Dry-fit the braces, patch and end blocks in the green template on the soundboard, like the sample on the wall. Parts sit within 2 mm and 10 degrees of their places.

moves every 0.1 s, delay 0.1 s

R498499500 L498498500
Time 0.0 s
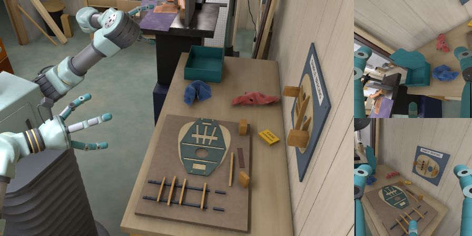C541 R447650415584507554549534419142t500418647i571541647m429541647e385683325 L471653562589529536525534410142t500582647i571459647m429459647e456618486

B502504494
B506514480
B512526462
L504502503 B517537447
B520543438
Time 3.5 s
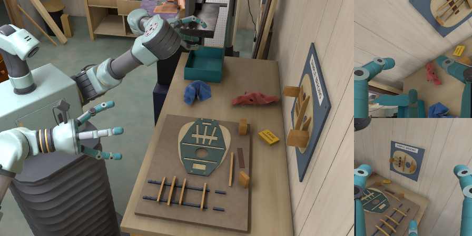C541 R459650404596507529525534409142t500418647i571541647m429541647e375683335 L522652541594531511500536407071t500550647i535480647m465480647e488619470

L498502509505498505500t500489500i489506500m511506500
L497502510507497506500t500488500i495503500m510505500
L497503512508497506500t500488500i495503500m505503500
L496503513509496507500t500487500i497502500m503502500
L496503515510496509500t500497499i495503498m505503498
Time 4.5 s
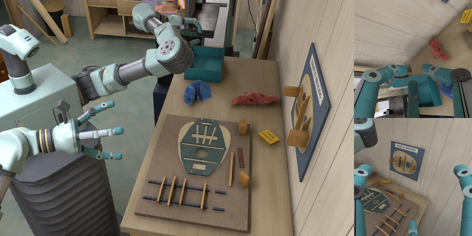C541 R459650404596507529525534409142t500418647i571541647m429541647e375683335 L520655552583546532498559420023t500524645i516491644m485491644e499635471

L492495521518492515500i507496503m493496503
L491493521519492516500
L490490521520492517500
L490487520521491518500
L489483519523490519500
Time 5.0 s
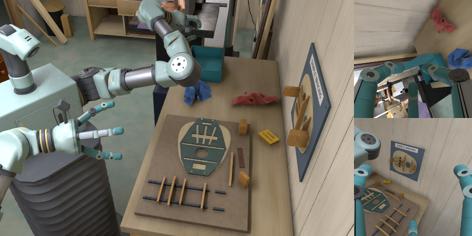C541 R459650404596507529525534409142t500418647i571541647m429541647e375683335 L517653561567552553490577437036t500527647i523488647m478488647e506650474

L490480517524490520500
L490476514526490521500
L491473511527489522500
L492469507529488522500
L494466502530487523500
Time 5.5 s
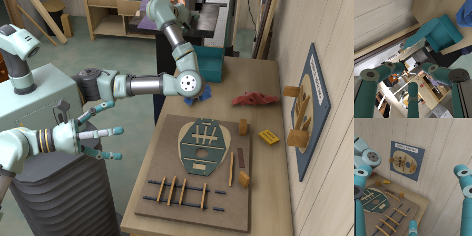C541 R459650404596507529525534409142t500418647i571541647m429541647e375683335 L513643568540542581471590468036t500526647i523488647m478487647e511669481

L497463497531487524500
L500460491532487524500e502552533
L504459484534486525500e498548536
L507459476535485525500e496547537
L512460468537485526500e493543538
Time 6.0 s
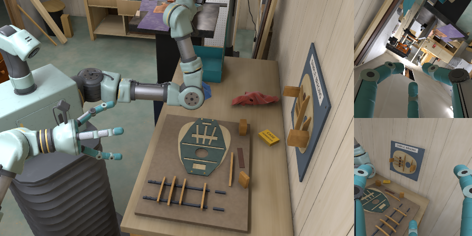C541 R459650404596507529525534409142t500418647i571541647m429541647e375683335 L514627563513508599443582501036t500526647i523488647m478487647e512688494

L517464460538484526500e490543542
L522467452540484526500e488538544
L527473445542483526500
L532481438543483525500
L537490431545483525500
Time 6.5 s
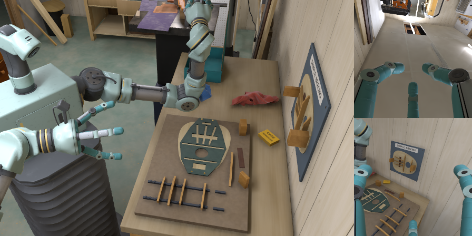C541 R459650404596507529525534409142t500418647i571541647m429541647e375683335 L522615545498460592418553522036t500526647i523488647m478487647e508703512

L541501426546483525500
L544514422548483525500
L545528419550482524500
L545540418553481522500
L543551419557480521500
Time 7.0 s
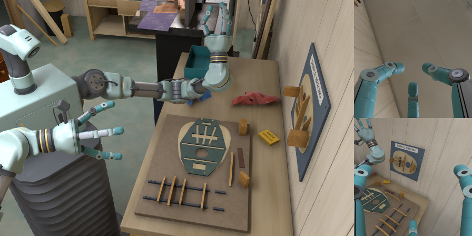C541 R459650404596507529525534409142t500418647i571541647m429541647e375683335 L540619512503411546402507519036t500526647i523488647m478487647e500708531

L540563417563480519500
L527571409567487514500
L508574403567499511500
L489576404563510510500e493449528
L475583414560515511500e494446523
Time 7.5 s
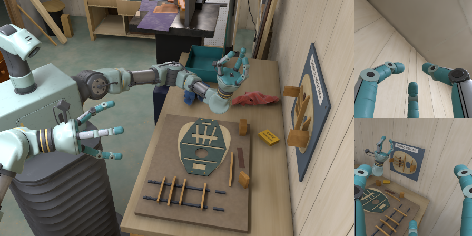C541 R459650404596507529525534409142t500418647i571541647m429541647e375683335 L549650469518413454402480499036t500526647i523487647m478487647e494694549

L468595432559515513500
L464607455558513514500
L462615479558510516500e487449518
L469615500554506519500e487456514
L492597510542499526500e489476512
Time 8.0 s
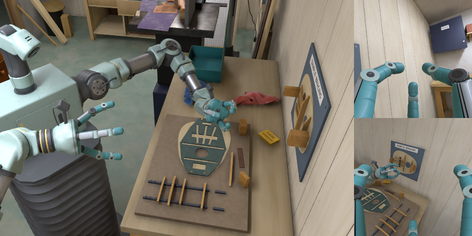C541 R459650404596507529525534409142t500418647i571541647m429541647e375683335 L538691453519468407407464493036t500526647i523487647m478487647e490673557

L520571507527491532500e496501505
L541548499514485537500
L549536491506483539500
L548531487503482540500
L542528485501483540500
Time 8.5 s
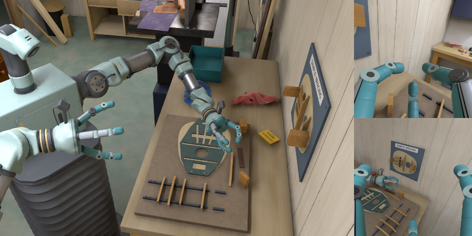C541 R459650404596507529525534409142t500418647i571541647m429541647e375683335 L554717452541509409442426466036t500526647i523487647m478487647e491677556

L535526483501483540500
L528523480500485539500
L522520477501486539500
L517517475501487538500
L511514474501488537500e521504469
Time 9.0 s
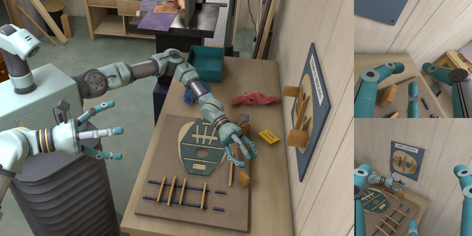C541 R459650404596507529525534409142t500418647i571541647m429541647e375683335 L564726445547532418490409459036t500526647i523487647m478487647e496688548

L505509473502489536500e521497468
L500505472502489536500e521491467
L496499471503489537500e520492466
L491494472504490534500e519493465
L487490474505492532500e517493466
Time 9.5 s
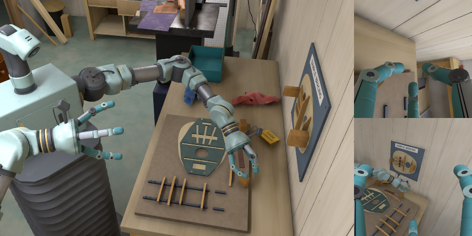C541 R459650404596507529525534409142t500418647i571541647m429541647e375683335 L564730434537555425539418459036t500526647i523487647m478487647e503686536

L484485475505492530500e516488467
L482482477505492529500
L479478479506493527500
L477475482507493526500
L476472484508493524500e511479470
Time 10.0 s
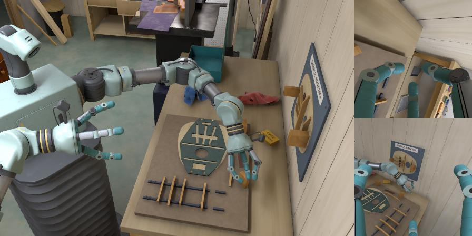C541 R459650404596507529525534409142t500418647i571541647m429541647e375683335 L557724425518572433572444459036t500526647i523487647m478487647e508681525

L475471487508493523500e510478472
L477471492509493520500e507477474
L481477501511493517500e505480479
L488486514514493512500e503480485
L497496527517493508500e502485490
